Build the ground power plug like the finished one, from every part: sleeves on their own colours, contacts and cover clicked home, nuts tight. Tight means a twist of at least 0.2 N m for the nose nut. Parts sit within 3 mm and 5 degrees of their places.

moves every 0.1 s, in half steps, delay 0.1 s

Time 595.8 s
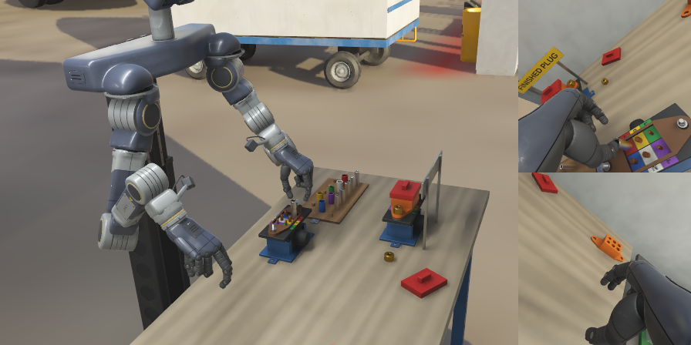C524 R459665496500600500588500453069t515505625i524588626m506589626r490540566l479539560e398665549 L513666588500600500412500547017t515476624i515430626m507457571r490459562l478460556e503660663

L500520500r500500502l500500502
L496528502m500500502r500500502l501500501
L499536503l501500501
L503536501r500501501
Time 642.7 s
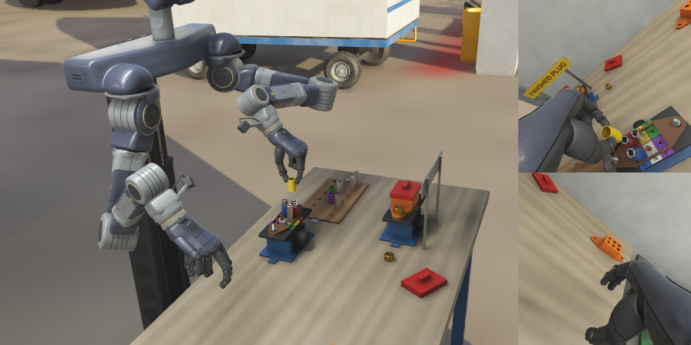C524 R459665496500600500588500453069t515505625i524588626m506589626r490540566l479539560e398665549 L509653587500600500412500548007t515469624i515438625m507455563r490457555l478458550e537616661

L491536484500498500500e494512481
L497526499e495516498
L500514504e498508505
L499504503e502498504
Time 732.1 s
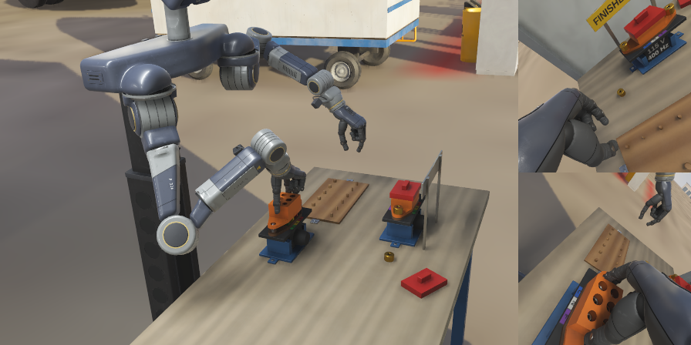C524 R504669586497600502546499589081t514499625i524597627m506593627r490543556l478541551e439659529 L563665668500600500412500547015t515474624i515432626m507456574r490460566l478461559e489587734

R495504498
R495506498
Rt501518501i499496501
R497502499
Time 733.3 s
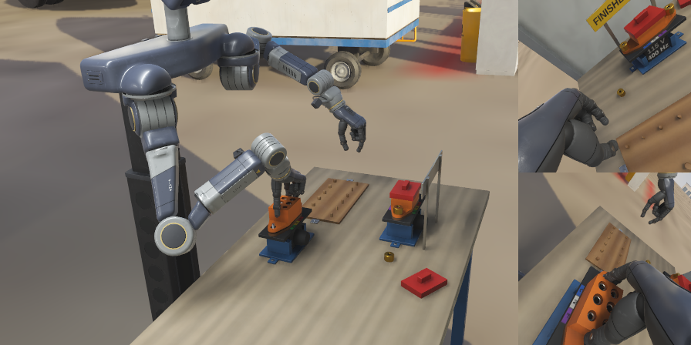C524 R504671586497600502546499589081t515499625i523598627m506593627r490543556l478541551e437660531 L563665668500600500412500547015t515474624i515432626m507456574r490460566l478461559e489587734

hold
R496502500t500509501i500498501m500492500 L513510486t500505500i500495499
R496504500t499500500i499500500m500499500 L533522472e555528489
R497504499t500499500i500501500m500501500 L548534459i500496500e576540481
R496504497t501499500m500502500 L561542452e585546473
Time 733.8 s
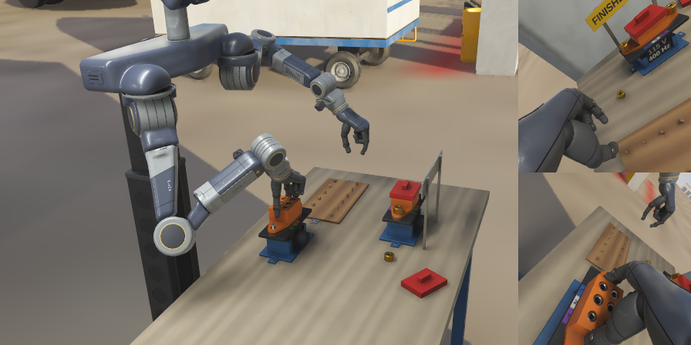C524 R504672586497600503546499589083t514498625i523598627m505594627r490543556l478541551e437660531 L567667665500600500412500547020t515478624i515429625m507456574r490460566l478461559e494590733

Ri501501500 L565544448
R496494497 L565544448
R496472497 L565542448
R496448497500502500500 L563544449e570540448
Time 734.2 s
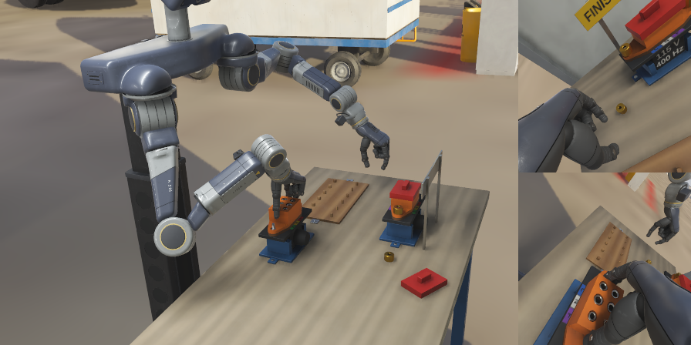C524 R504672586497600502546499589086t515497625i523600626m506596627r490543556l478541551e437660531 L579676656499600500412500547022t515479624i515427626m507456574r490460566l478461559e513600726

R493430486500508500500i500499500 L556548452e559538449
R486426469500514500500t500498500m501504500r500499502l500499501 L546550462e546536453
R478444450500524500500t500496500i500501500m501505499r500499503l500499503 L526544480
R472468433500532500500r500498507 L507534492
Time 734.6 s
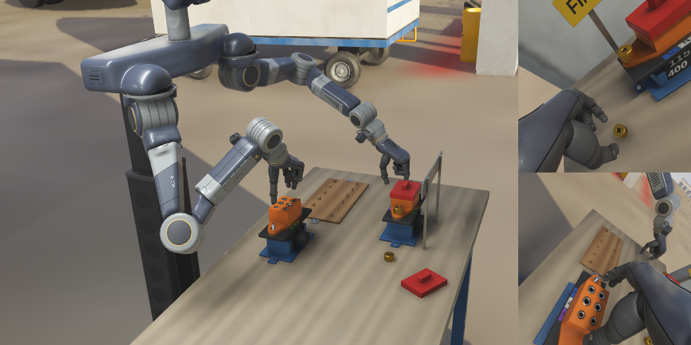C524 R503660583497600502550499587085t515497625i523598626m506596627r490543556l478541551e443655525 L593687645499600500412499547022t515479624i515427626m507456574r490460566l478461559e526609714

R466486427498534501500t500498499i500502499m500502499l501499505e443510498 L497518499
R468494426498536501500r500500503l501500503e439512505
R470498425498536501500m500501500r500500502l500500503e438510508
R472500425498534501500t500499500i500502500r500500502l500500502e436502500
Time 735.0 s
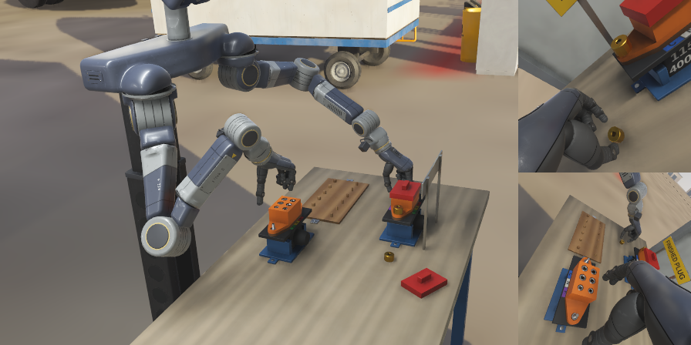C524 R496654567498600503571500570092t515493624i523600626m506601626r490540563l478540556e431657525 L595694643500600500412500547022t515479624i515427626m507456574r490460566l478461559e527612713

R472500425498534501500e437496497
R472498425497536499500r500500502e436492495
R470498425497536499500l501500501e444496505
R471498427498534501500e458504515
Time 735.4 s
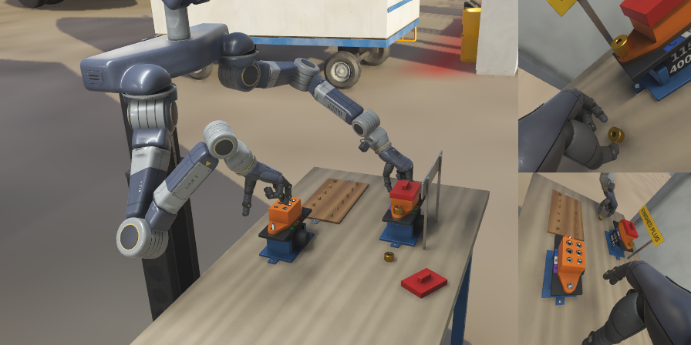C524 R491653550499600502588500548095t515492624i523602625m506602626r490540565l478540558e417657526 L596694643500600500412500547022t515479624i515427626m507456574r490460566l478461559e527612713

R471498427498534501500l501499501e466504520
R471500427498536501500e470504520
R470500425500536500500e475504518
R472498425500536500500e479502511
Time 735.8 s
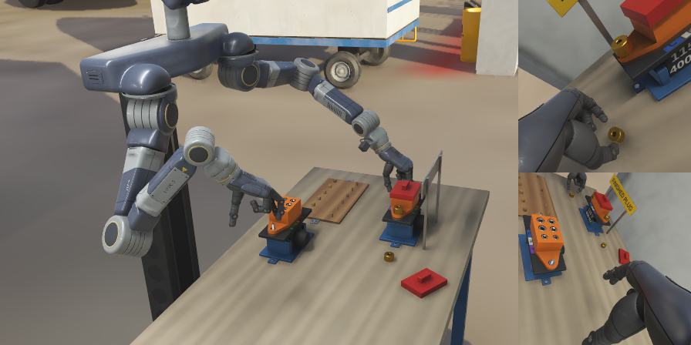C524 R484653534499600502597500522095t515492624i523602626m506602626r490540566l479539559e408658530 L596694643500600500412500547022t515479624i515427626m507456574r490460566l478461559e527612713

R470498425497534499500e481498508
R471498427497534499500e483498507
R471498427498536501500
R471498427498536501500
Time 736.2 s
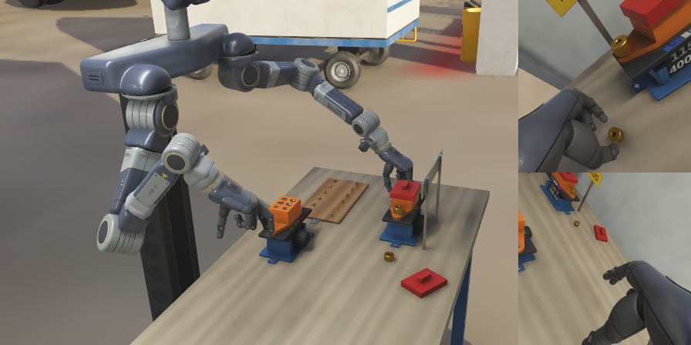C524 R478653517500600502600500495095t515492624i523602626m506602626r490540566l479539559e404658533 L595694643500600500412500547022t515479624i515427626m507456574r490460566l478461559e527613713

R473500426498536501500e499500503
R473504426497534499500
R473520431497532499500
R475538439498530501500
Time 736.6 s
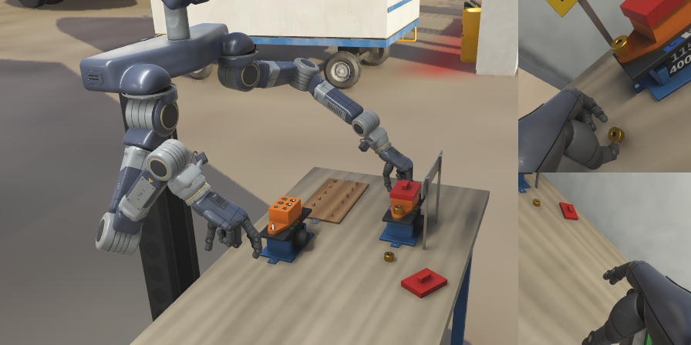C524 R473653503500600501596500472095t515492624i523602626m506602626r490540566l479539559e403658534 L595694643500600500412500547022t515479624i515427626m507456574r490460566l478461559e527612713

R483550459498520501500
R490552481498510501500e529532550
R495534496
hold
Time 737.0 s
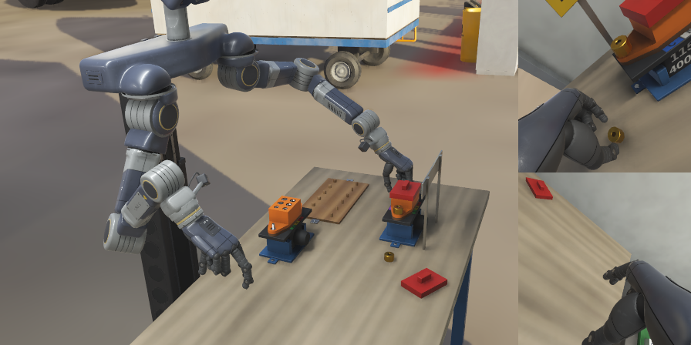C524 R469663491500600500589500454095t515492624i523602626m506602626r490540566l479539559e406663543 L595694643500600500412500547022t515479624i515427626m507456574r490460566l478461559e527612713

hold
R497498499
L497500499
L499510498
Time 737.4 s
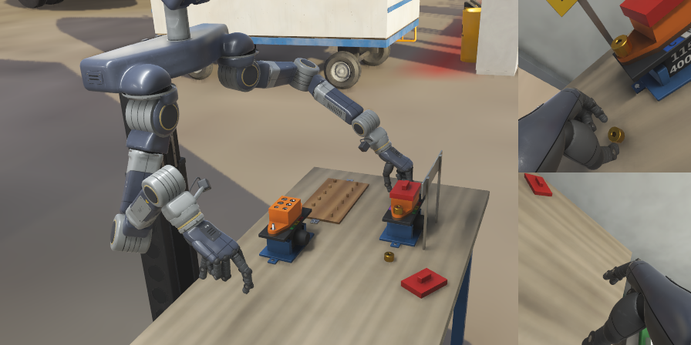C524 R469665491500600500589500454095t515492624i523602626m506602626r490540566l479539559e407664544 L595694643500600500412500547022t515479624i515427626m507456574r490460566l478461559e527612713

L500520500
L498526501
L498524501
L497514499
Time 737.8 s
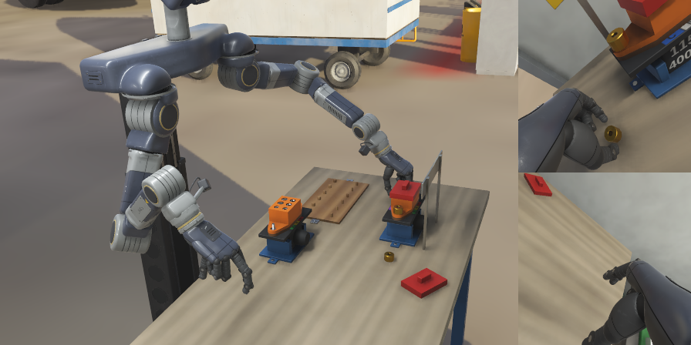C524 R469665491500600500589500454095t515492624i523602626m506602626r490540566l479539559e407664544 L596698643500600500412500547022t515479624i515427626m507456574r490460566l478461559e527615712

hold
hold
hold
Lt500494500i500505500
hold
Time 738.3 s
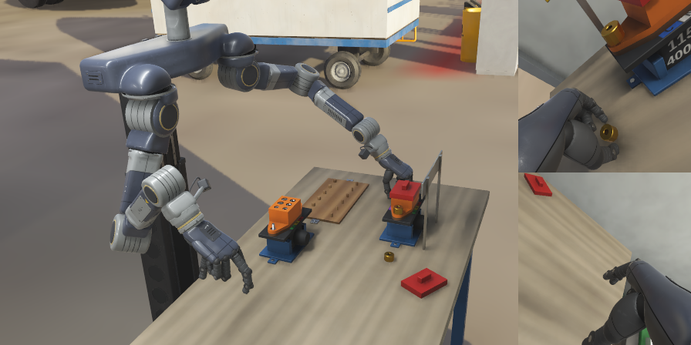C524 R469665491500600500589500454095t515492624i523602626m506602626r490540566l479539559e407664544 L596700643500600500412500547022t515479624i515427626m507456574r490460566l478461559e527617711

Lt500495500i500506500
Lt500496500i500506500
Lt500496500i500506500
Lt500496500i500501500
